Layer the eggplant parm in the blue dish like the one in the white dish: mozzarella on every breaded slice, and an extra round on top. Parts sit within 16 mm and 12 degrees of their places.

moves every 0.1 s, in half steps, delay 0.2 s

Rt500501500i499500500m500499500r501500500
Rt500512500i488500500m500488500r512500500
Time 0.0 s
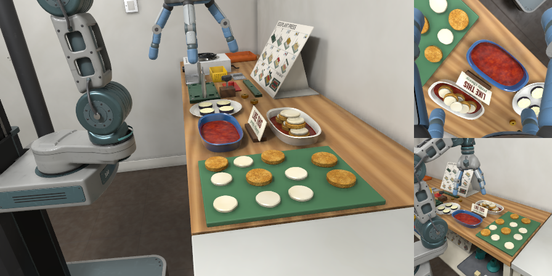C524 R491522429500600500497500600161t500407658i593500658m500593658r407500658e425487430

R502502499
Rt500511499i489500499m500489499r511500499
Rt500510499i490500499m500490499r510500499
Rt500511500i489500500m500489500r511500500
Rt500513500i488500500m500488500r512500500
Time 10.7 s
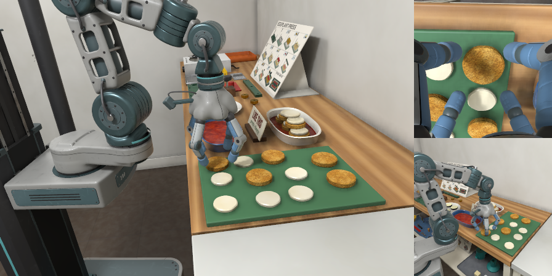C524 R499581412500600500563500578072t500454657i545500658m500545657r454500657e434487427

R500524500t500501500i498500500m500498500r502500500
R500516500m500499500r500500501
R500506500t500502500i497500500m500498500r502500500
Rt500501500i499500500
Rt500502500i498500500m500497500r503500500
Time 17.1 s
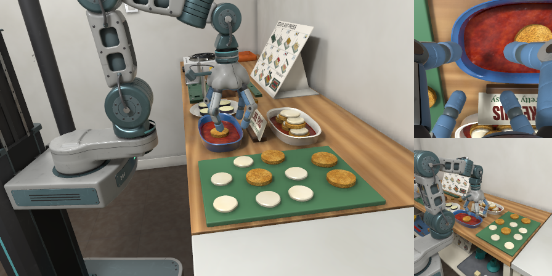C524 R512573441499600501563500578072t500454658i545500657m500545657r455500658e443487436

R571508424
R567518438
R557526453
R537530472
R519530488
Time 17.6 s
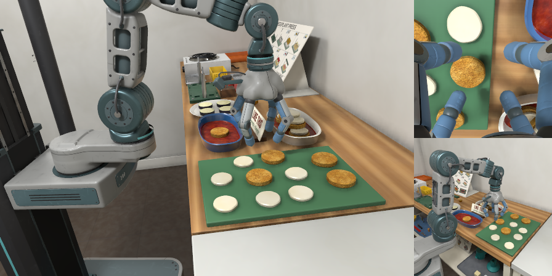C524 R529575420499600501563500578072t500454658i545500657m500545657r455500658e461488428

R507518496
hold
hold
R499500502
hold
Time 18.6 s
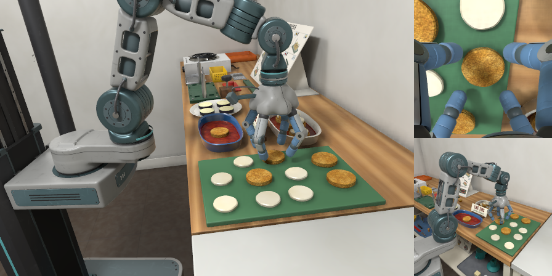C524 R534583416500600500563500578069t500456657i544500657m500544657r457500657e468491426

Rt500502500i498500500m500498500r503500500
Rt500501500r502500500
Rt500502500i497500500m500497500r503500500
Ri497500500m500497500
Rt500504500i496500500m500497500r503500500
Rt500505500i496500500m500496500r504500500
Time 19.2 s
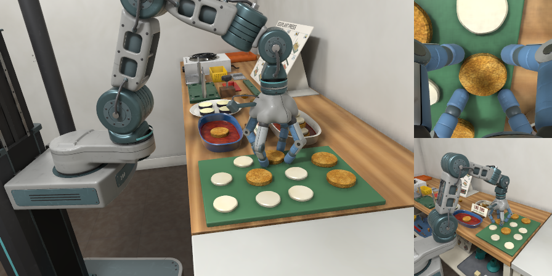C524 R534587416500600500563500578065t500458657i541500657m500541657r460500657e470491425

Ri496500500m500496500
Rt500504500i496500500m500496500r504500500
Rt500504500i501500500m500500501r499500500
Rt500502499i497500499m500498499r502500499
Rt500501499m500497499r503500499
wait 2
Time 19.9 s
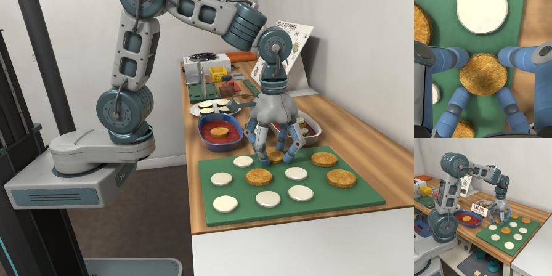C524 R534587416500600500563500578055t500464657i537500657m500538658r463500657e470491425

R500484500
R499468502t500501500
R488450510502500499500r502500500
R478444524
R458452546504500501500
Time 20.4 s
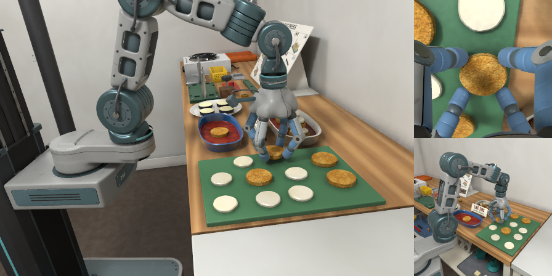C524 R534582417500600500563500578055t500463657i537500657m500537657r464500657e468491426

R443468568504500501500i498500500
R437484580505500503500
R436494584507500502500
R440500590507500502500
R443500593507500502500
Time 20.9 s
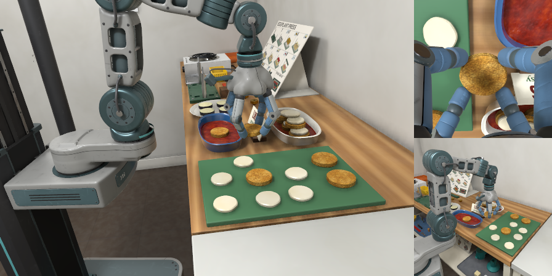C524 R521573432500600504563497578055t500463657i537500657m500537657r464500657e454487431

R448500596507500502500
R452500596509500501500
R459502598509498501500
R463504597507498502500
R470508587507500502500
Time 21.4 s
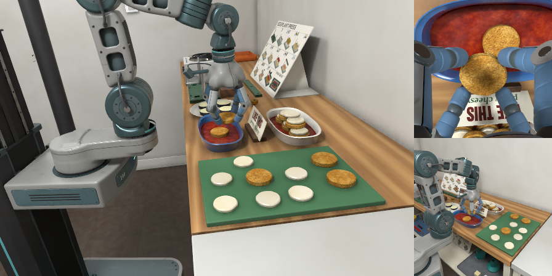C524 R507573457500600510563493577055t500463657i537500657m500537657r464500657e441487438

R478514572507500502500
R488520550507500502500
R492522530
R497514511
R499504502502500499500
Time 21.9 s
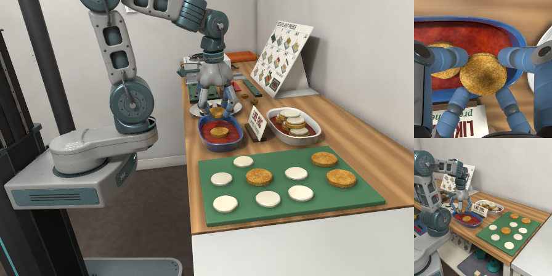C524 R502577476498599515563490577055t500463657i537500657m500537657r464500657e439487443

Re498500507
hold
hold
hold
R502512499
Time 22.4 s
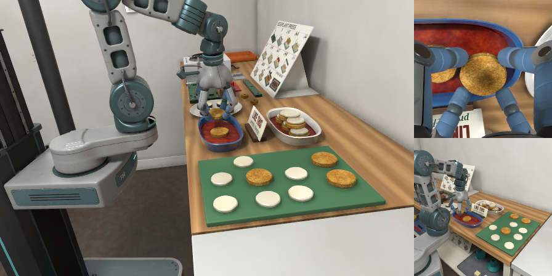C524 R501578477498599516563489577055t500463657i537500657m500537657r464500657e440487444

R502526501i498501499r502501499
R500532500i498501499r502501499
R500530500i498501499r502501499
R500526500
R500520500
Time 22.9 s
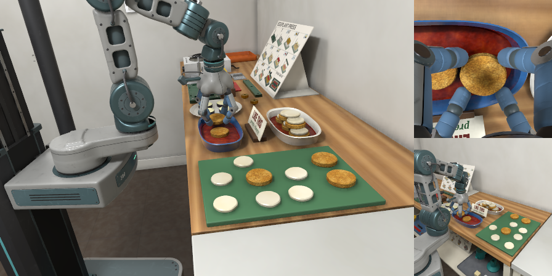C524 R501583477498599516563489577055t500464657i536500657m500537657r464500657e442487445

Rt500501500i499500500m500499500r501500500
Rt500499500i501500500m500501500r499500500
Rt500497500i503500500m500503500r497500500
Ri502500500m500502500r498500500
R500500500
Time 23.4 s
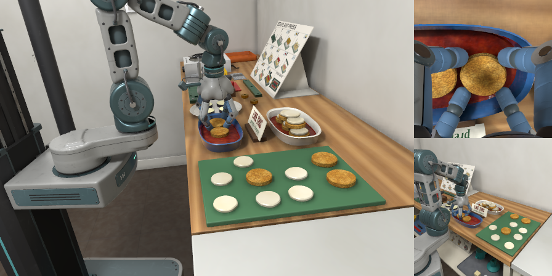C524 R501586477498599516563489577056t500463657i537500657m500538657r463500657e444486446

Ri501500500m500501500r499500500
Rr498500500
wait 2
R500482500
R501464498t500494500i506500500m500506500r495500500
R505448482
R510442464498500501500r495500500
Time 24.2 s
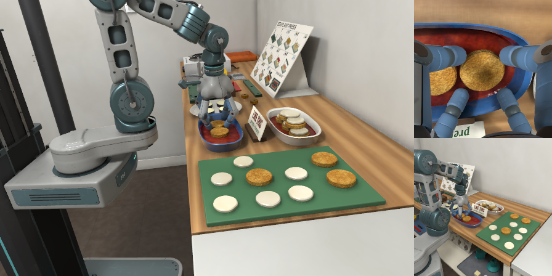C524 R501584477499599516563489577061t500461657i539500657m500540657r460500657e443487445

R517454432496500501500
R524474407496498499500
R530490393496500499500
R529498391494500500500
R527500391494500500500
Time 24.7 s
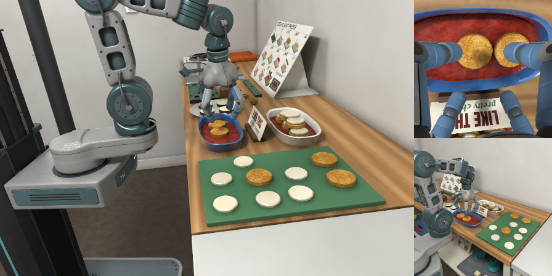C524 R505573461499599513562490577072t500455657i545500657m500546657r455500657e439487440

R527500391494500500500
R529500391494500500500
R530500393494500500500
R528500393493500498500
R527502391493500498500
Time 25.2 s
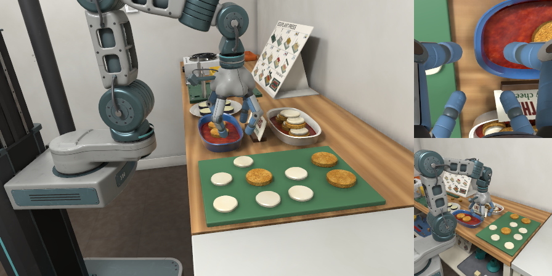C524 R513573432499600509562494578072t500455657i545500657m500546657r454500657e444486432

R528504393493502498500
R528506395494502500500
R524516409494500500500
R521526425493500498500
R513532454493500498500
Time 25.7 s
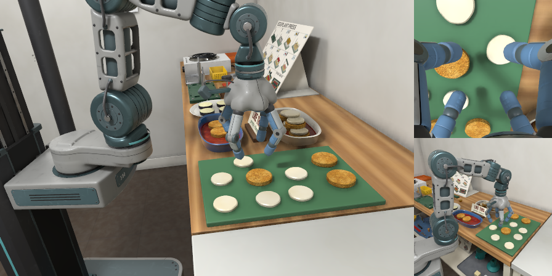C524 R520574403499600504563497578072t500455657i545500657m500546657r454500657e453487421

R508530477
R502520493496500499500
hold
hold
R501498502
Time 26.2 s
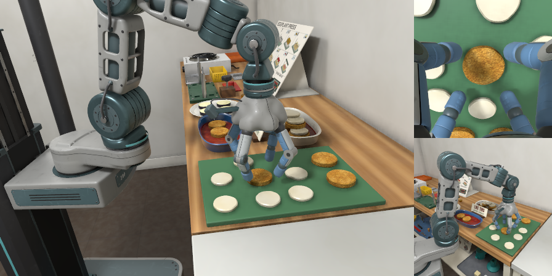C524 R522581394500600500562500578072t500455657i545500657m500546657r454500657e459489416

hold
hold
R500514500m500499500
R502526499t500502500i497500500m500497500r503500500
R502530499t500504500i496500500m500496500r504500500
R500524500t500502500i497500500r503500500
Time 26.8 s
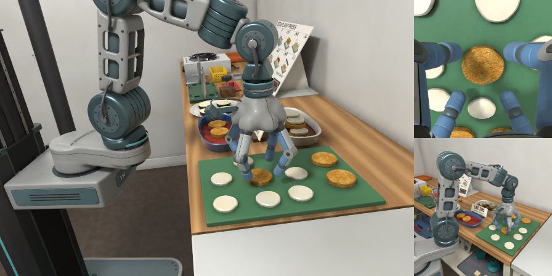C524 R522582394500600500563500578072t500455657i545500657m500546657r454500657e459489416

R498514501t500502500r502500500
Rt500501500i497500500m500497500r503500500
Rt500499500i501500500m500499500r499500500
Rt500501500i497500500m500497500r502500500
Rt500502500r502500500
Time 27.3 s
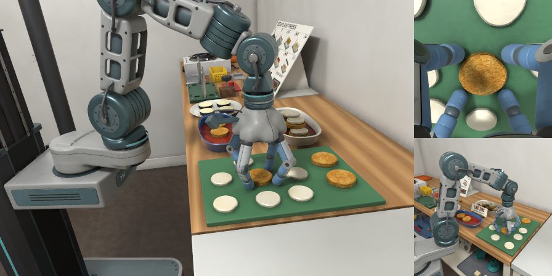C524 R522587394500600500563500578064t500458657i541500657m500541657r459500657e461489416

hold
Rt500502500i498500500m500498500r502500500
Rt500504500i496500500m500496500r503500500
Rm500495500r504500500
Rt500504500i496500500
Rt500501500i499500500m500499500r501500500
Ri497500499m500497499r502500499
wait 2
R500486500i498500499
R500468500
R495452512
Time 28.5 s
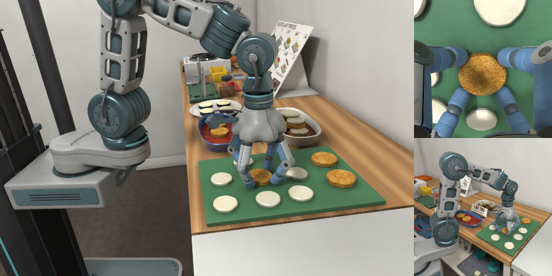C524 R522587394500600500563500578055t500462657i536500657m500536657r462500657e461489416

R490444528498500499500
R482452558496500499500r502500500
R473468583494500500500
R467484596494500500500
R466494600494500500500i498500500
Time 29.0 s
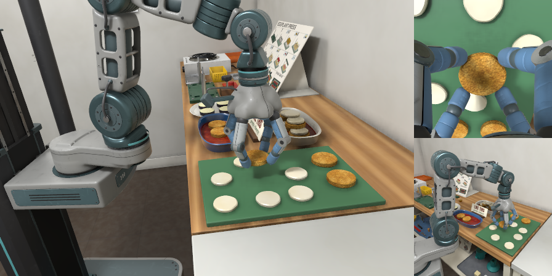C524 R520575400501600498563501578055t500462657i537500657m500536657r462500657e454487421

R466498600494500500500t500502499
R466500600492500500500
R466502600492500500500e471502542
R467504596494500500500t500501500
R472508586494500502500
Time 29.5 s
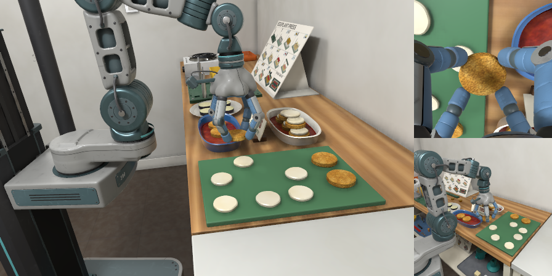C524 R512573426502600491563506578054t500463657i537500657m500536657r463500657e442487432

R477512570494500502500
R484520549496500501500
R490522528498500499500
R495514512
hold
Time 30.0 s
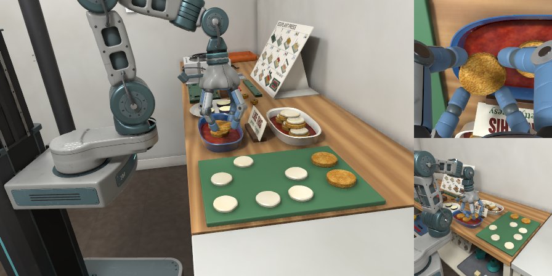C524 R505576447502599485563510577055t500462657i537500657m500536657r463500657e439487440

hold
hold
R501512498
R501526498
R501532498
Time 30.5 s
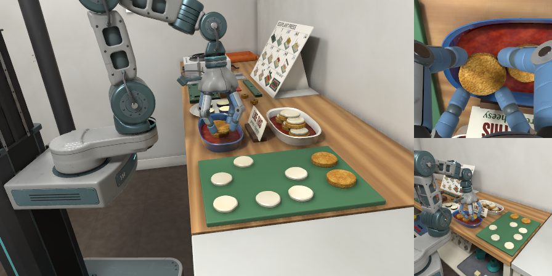C524 R504578448502599485563510577055t500462657i537500657m500536657r463500657e439487441

R500530500m500498499
R500526500i498499499r502499499
R500518500m500499500
R500508500t500501500i499500500r501500500
R500502500498500501500t500499500i501500500m500501500r499500500
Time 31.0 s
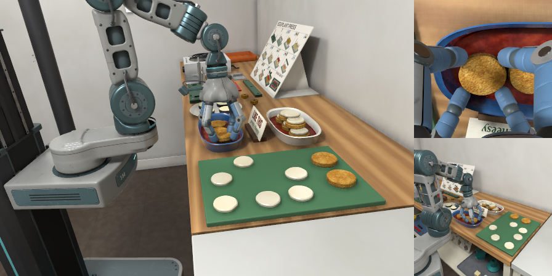C524 R505585448502599485563511577054t500463657i537500657m500536657r463500657e442487442

Rt500498500i503500500m500502500r497500500
R500500500t500498500i502500500
Rr499500500
Ri501500500m500502500
hold
